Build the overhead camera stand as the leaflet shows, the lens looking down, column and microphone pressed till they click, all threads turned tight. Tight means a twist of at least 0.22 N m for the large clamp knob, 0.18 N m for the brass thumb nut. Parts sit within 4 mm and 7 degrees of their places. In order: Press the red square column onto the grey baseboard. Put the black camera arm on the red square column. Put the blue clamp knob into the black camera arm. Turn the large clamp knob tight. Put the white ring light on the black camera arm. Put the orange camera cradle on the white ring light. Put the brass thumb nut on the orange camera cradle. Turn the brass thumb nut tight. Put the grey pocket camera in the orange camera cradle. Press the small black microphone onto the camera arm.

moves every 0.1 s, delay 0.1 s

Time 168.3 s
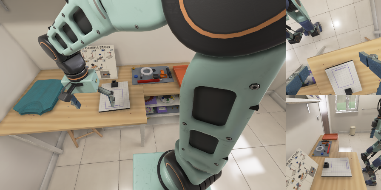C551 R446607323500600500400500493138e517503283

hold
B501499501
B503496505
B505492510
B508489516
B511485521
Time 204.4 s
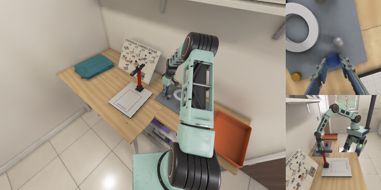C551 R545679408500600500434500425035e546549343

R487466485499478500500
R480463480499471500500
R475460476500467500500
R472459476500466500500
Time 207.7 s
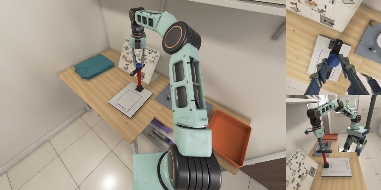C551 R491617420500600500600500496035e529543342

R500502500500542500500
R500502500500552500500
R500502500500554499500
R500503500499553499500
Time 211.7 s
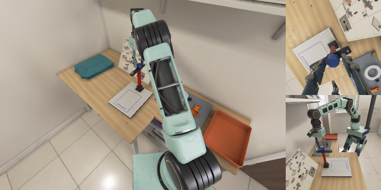C551 R491618420501600500573500569051e506539335

R500499500500446500500
R500499500500447500500
R500500499499447500500
R500500500499447500500
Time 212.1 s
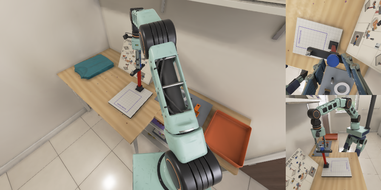C551 R491617420501600500502500600051e510538335

R499501500500446501500
R500500500500446501500
R500500500500447500500
R500500500500448500500
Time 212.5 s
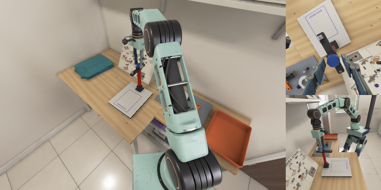C551 R491617420501600500429501570051e513538336

R500500500500447500500
R501500500500447500500
R500501500499447500500
R500501500499447500500
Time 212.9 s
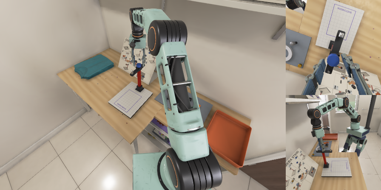C551 R491617420501600500400501497051e516538337

R500500500500447501500
R500499500500447501500
R500499500500447500500
R499500500500446500500
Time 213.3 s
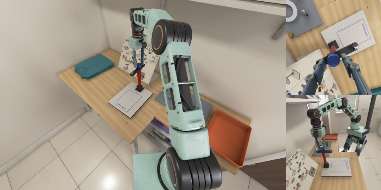C551 R491617420500600500432500427051e520539338

R500500500500447500500e511503504
R501500500500447500500
R500501500500448501500
R499501500500447501500
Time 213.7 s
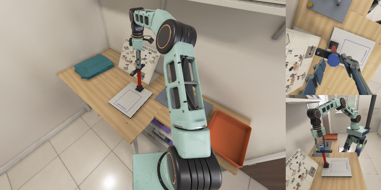C551 R491617420501600500506500400051e524540339

R500500500500447500500
R500500500500447500500
R500500500500450500500
R500500500500470500500
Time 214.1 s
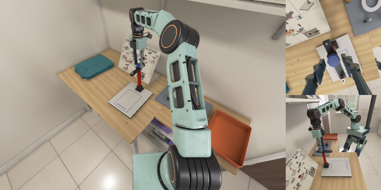C551 R491618420501600500577499436051e527542340

R500500500500489500500
hold
R500500500500500500478
hold
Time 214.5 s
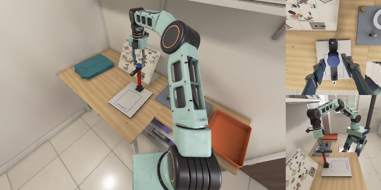C551 R491618420501600500591499459051e528542341

hold
hold
hold
hold
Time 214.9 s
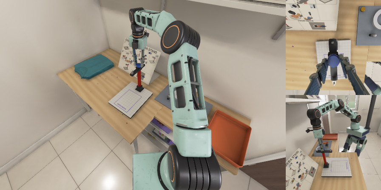C551 R491618420501600500591499459035e528542341

R500500500500504500493
R500501500500523500504
R500501500500543500500
R500501500500552500500
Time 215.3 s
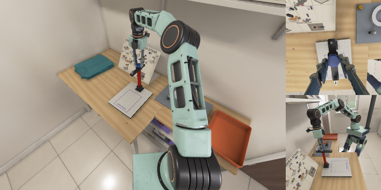C551 R491618420501600500584499446035e527542341

R499501500500552500500
R499501500500553500500
R500501500500553499500
R500501500500553499500
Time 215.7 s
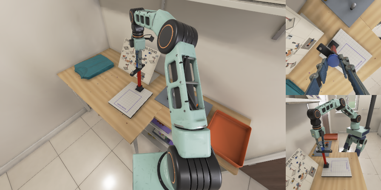C551 R491618420500600500521500402035e524540339

R500501500500554500500
R500501500500554500500
R499501500500553499500
R500501500500553499500
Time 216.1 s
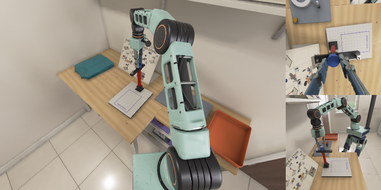C551 R491618420500600500444500417035e521539338

R500501500500552500500
R500501500500553500500
R500501500500554499500
R500501500500553499500
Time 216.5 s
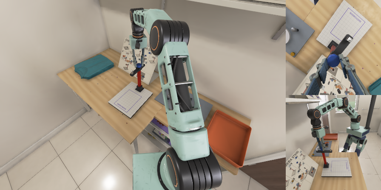C551 R491618420500600500401500483035e517538337

R500501500500553499500
R500501500500553499500e495501500
R500501500500554499500
R500501500499553499500
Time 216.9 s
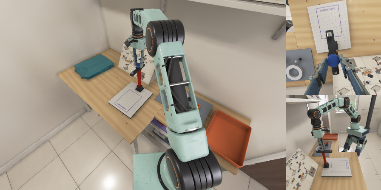C551 R491618420501600500419500559035e514538336

R500501500499554499500
R500501500500554499500
R500501500500553500500
R500501500500553500500
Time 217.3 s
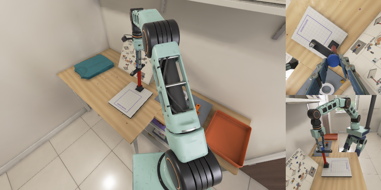C551 R491618420501600500487500599035e511538335

R500501500499553500500
R500501500499553500500
R500501500500549499500
R500501499500530499500
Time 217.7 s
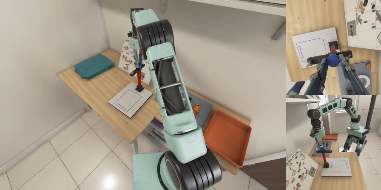C551 R491618420500600499563500578035e507539335

R500501500500511500500
hold
hold
R500501500500500500516
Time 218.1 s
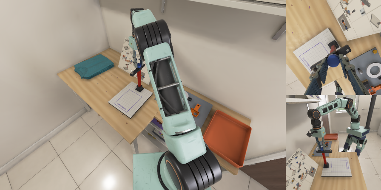C551 R491618420500600500581500558035e506539334

hold
hold
hold
hold
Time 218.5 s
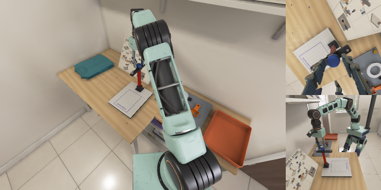C551 R491618420500600500582500558051e506539334

hold
R500499500500488500500
R500499500500466500500
R500499500500452500500
R500499500500447500500
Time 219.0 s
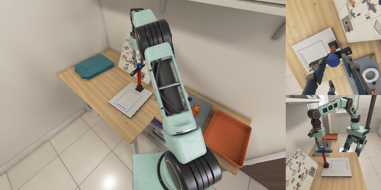C551 R491618420501600499566500575051e507539335

R500499500500447500500
R500500500500447500500
R500501500500447500500
R500501500499447501500
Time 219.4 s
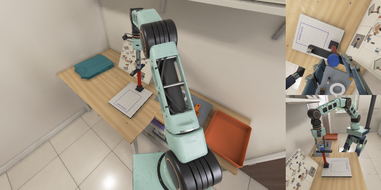C551 R491618420501600500491500600051e510538335

R500500500499447501500
R501500500500447500500
R500500500500447500500
R499500500500446500500
